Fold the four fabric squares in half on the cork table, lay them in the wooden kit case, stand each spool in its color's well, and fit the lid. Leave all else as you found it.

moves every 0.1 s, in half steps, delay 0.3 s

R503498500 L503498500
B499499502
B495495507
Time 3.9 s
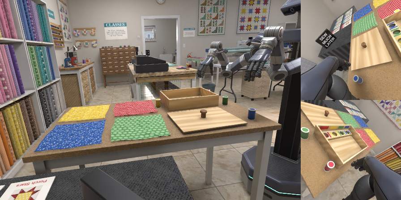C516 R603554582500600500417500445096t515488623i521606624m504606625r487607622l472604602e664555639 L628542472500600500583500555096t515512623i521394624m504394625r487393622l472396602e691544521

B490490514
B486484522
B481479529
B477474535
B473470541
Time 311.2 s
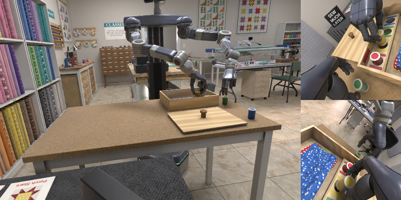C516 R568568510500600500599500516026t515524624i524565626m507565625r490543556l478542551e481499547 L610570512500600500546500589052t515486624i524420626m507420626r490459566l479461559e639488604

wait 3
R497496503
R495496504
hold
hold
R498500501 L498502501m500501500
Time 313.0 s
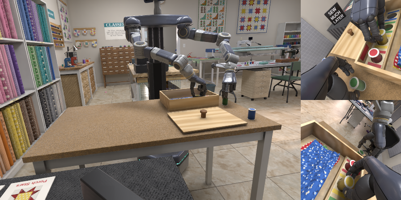C516 R568574511500600500599500516026t515524624i524565626m507565625r490543556l478542551e484502548 L610576512500600500544500590044t515483624i524423626m507423625r490459566l479461559e637492604

hold
hold
L498498501
hold
Rt501506499i499496499m500499500 Lt500495500i500506500m500505500
Rt500499500i500499500m500499500
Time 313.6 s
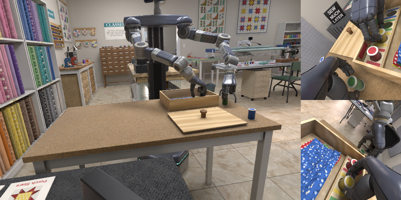C516 R568575510500600500599500516026t515524624i524565626m507565625r490543556l478542551e485503549 L610578512500600500544500590044t515483624i524424626m506424625r490459566l478461560e637494604

Rt500498500i500502500m500502500 Lt500495500i500506500m500505500
Rt500498500i500503500m500503500 Lt500496500i500506500m500505500
Rt500497500i500504500m500504500 Lt500496500i500506500m500505500
Rt500496500i500507500m500506500r500499502l500499501 Lt500496500i500506500m500505500
Rt500499500r500497504l501498505 Lt500501500i500501500m500505500
Rr500499505l500499503 Lt500497499i500503499m500501499
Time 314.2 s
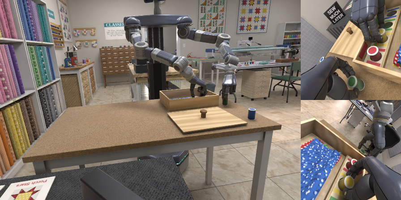C516 R568575510500600500599500516031t515521625i524567626m507567625r490543556l478542551e485503549 L610578512500600500544500590031t515477624i524432626m506430625r490459566l478461560e637494604

Ri500501500r500499503l501498504 Lt501492498i499504498m500502498r500500499l501499498
Rt500501500r500500502l501498503 Lt501488498i499505499m500502499r500500497
Rr500500502 Lt501490498i499505499m500503499l501500497
Ri500499500r500500502l500500502 Lr500500497l501500497
Rr500500502 Li499506498m500505498r500500497
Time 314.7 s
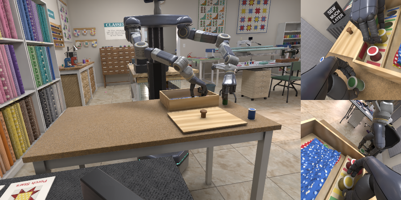C516 R568575510500600500599500516039t515519625i524574626m507573625r490541560l478540555e485503549 L610578512500600500544500590028t515478624i524435626m507434625r490459566l478461560e637494604

Rr500500502l500500501 Lr500500497l500500498
Rr500500502l500500502 Lt501491498r500500497l500500498
Rr500500502 Lt501490498m499504499l500500498
Lr500499497l500499498
Rr500499501 L497496503l500499498
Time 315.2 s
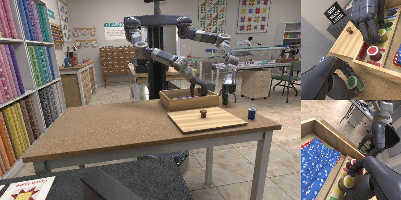C516 R568575510500600500599500516038t515520625i524573626m507573625r490541563l478539558e485503549 L610578512500600500544500590026t515476624i524435626m507434625r490459561l479460556e637494604

hold
Lr499499499l500499499
hold
hold
R497492503 L496488501r500499499l500499499
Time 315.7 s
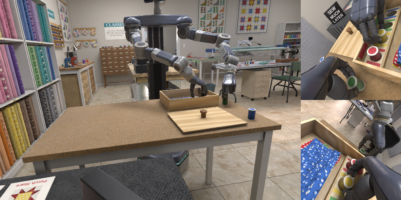C516 R568575510500600500599500516038t515520625i524573626m507573625r490540566l478539560e485503549 L610578512500600500544500590026t515476624i524435625m506434625r490458557l478459552e637494604

R497484503i500501500 L496478501500502500500
R497478503 L497472503500504500500e504482499
R497478503 L498470501500506500500
R497478503 L498468501499506498500
R497478503t500499500m499501500e495482494 L497468503500506500500
R495476504e494482492 L497468503500506500500
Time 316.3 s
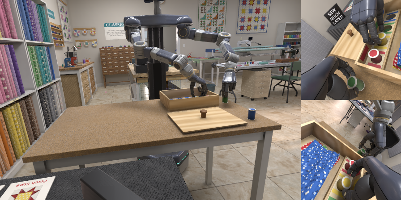C516 R568572510500600500599500516038t515520625i524574626m507573625r490540566l478539560e483502548 L610574512500600500546500589026t515476624i524435625m506434625r490457556l478458551e638491604

R497476503m500501500 L498468501500506500500
R497480503500502500500 L498470501500506500500
R493480501500506500500t500499500i500502500m500502500 L497472503500508500500
R480482498500514500500 L496472501500510500500
R466484497500520500500t500498500 L494474502500512500500
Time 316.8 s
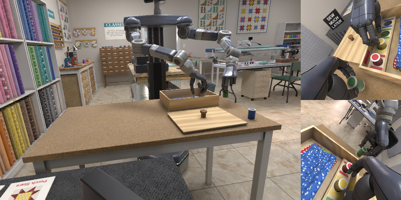C516 R568567510500600500599500516039t515519625i524574626m506574625r490540566l478539560e481498546 L610565512500600500551500586026t515476624i524435625m506434625r490457556l478458551e639487605

R448484494500522500500m500501500 L486474502500518500500
R433484492500522500500t500498500i500501500m500501500 L476476502500522500500e495494488
R420486489500522500500m500501500 L464478501500522500500
R412486488500522500500t500498500i500502500m500502500e415486504 L457482502500522500500
R406488485500524500500e416484509 L452488502500524500500
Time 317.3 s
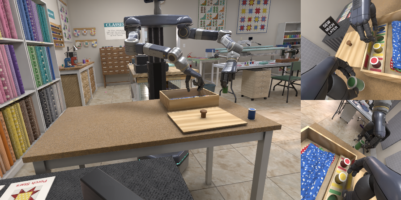C516 R561563509500600500600500502043t515518625i524576626m506576625r490540566l478539560e470496544 L609559512500600500560500580026t515476624i524435625m506434625r490457556l478458551e639486605

R405488484500524500500t500498500i500502500m500502500e418484514 L450492500500524500500
R410492487500524500500 L442496499500522500500
R416492487500524500500 L431498498500522500500
R426494490500522500500 L418502496500524500500e475500458
R435496492500522500500 L411502494500524500500
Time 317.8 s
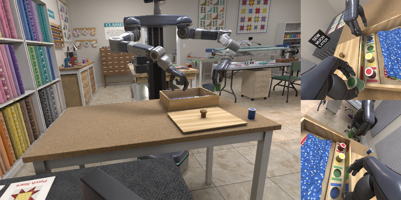C516 R538560505500600500598500480047t515516625i524578626m506578626r490540566l478539560e446492546 L598556512500600500576500565026t515476624i524435625m506434625r490457556l478458551e637486600

R443498491501522502500e462486517 L410502493500522500500
R445496491501520502500e466486516 L411504494500520500500
R447496493500520500500e467488517 L414504494500520500500
R449496493500520500500e469490519 L420504495498522501500
R451496492500520500500e475494516 L431506496498522501500
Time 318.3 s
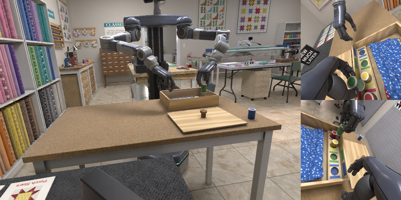C516 R517558502500600500591500458049t515515625i524579626m506579626r490540566l478539560e430490552 L574556510500600500589500545026t515476624i524435625m506434625r490457556l478458551e630487589

R454498492500518500500e476490515 L446506496500520500500
R458498494500518500500 L462506498500518500500
R461496494500518500500 L474508501498514501500
R463498497500516500500 L484512500498510501500
R466498497500516500500 L490516501499506498500
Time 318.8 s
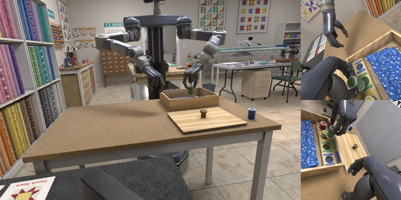C516 R503558499501600500581499442049t515515625i524579626m506579626r490540566l478539560e421487558 L555558508500600500596500527026t515476624i524435625m506434625r490457556l478458551e620489578

R469498495500516500500 L491520502499504498500
R472498495498514501500 L493522501500504500500
R476498497498514501500 L494522500500504500500
R477498498500512500500 L496522501500504500500
R480498498500512500500e494494505 L500522503500504500500
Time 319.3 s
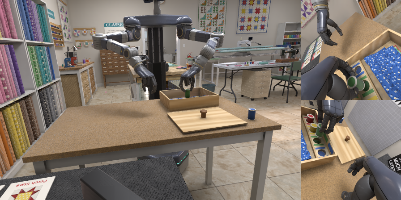C516 R494558497501600500571499430049t515515625i524579626m506579626r490540566l478539560e416485562 L551563508500600500598500520026t515476624i524435625m506434625r490457556l478458551e615492575

R483498499500510500500e499488498 L501518502
Re500496500 L500510503500502500500t500489498
hold
hold
R500500503
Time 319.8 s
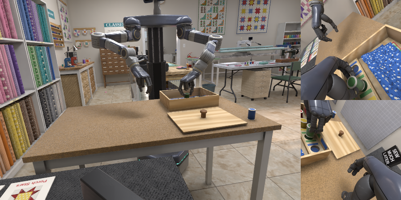C516 R488557496501600500564499423049t515515625i524579626m506579626r490540566l478539560e413483564 L550568507500600500599500516026t515476624i524435625m506434625r490457556l478458551e612496574

hold
hold
R503498503 L501498502
R504500502 L504498502
hold
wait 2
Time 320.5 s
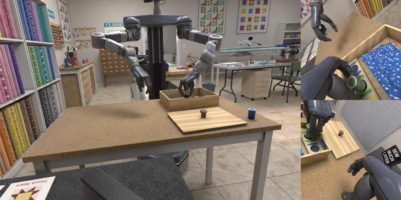C516 R488558496501600500563499423049t515515625i524579626m506579626r490540566l478539560e413483564 L550569507500600500599500516026t514476624i524435625m506434625r490457556l478458551e611496574

L498500504
L497502505
L500506506
L501510504
L500516503
L500518503
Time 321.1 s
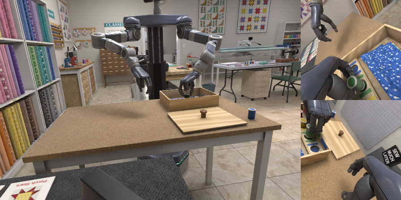C516 R488558496501600500563499423049t515515625i524579626m506579626r490540566l478539560e414483564 L550569508500600500599500516026t514476624i524435625m506434625r490457556l478458551e611496574

L500516503
L500514503t502490498i499506499
L500510503e493502495
L501506502
L501502502
